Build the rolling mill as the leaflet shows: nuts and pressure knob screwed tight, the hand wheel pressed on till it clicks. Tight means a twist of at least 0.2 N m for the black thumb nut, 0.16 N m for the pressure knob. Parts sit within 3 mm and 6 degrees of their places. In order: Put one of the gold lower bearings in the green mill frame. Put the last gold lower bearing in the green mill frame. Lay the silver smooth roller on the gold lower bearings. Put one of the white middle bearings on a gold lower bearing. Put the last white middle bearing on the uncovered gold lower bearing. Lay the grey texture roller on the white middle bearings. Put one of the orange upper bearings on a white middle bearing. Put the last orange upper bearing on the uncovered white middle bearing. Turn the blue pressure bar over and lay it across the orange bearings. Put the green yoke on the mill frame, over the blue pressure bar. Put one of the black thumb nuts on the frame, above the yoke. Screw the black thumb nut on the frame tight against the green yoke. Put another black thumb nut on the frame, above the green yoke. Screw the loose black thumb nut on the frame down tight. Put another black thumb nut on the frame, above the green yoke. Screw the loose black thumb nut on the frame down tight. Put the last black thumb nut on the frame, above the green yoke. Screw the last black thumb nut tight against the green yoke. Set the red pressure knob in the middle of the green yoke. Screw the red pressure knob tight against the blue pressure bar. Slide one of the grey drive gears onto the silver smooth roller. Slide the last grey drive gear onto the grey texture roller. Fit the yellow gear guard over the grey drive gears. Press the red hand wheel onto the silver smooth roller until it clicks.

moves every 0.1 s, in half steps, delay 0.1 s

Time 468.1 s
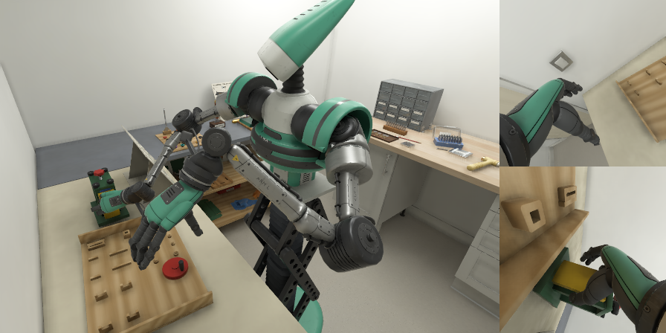C529 R365672480450554567420501440073t515503624i524591626m507590625r490540565l478540558e437602531 L464598357500600500583500556096t515512623i521394624m504394625r487393622l472396602e552599358

R535470450
R526478466
R511490487
hold
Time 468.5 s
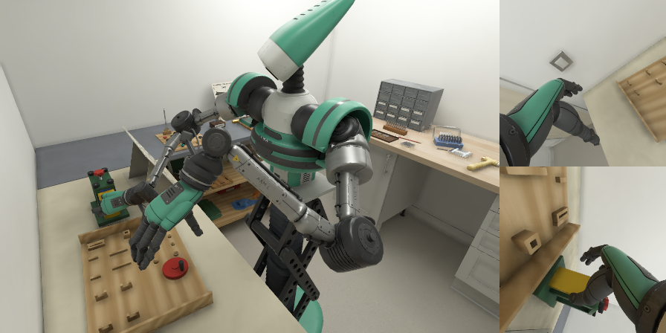C529 R371667471450554567420501440073t515503624i524591626m506590625r490541566l479539559e436602528 L464598357500600500583500556096t515512623i521394624m504394625r487393622l472396602e552599358

hold
hold
hold
hold
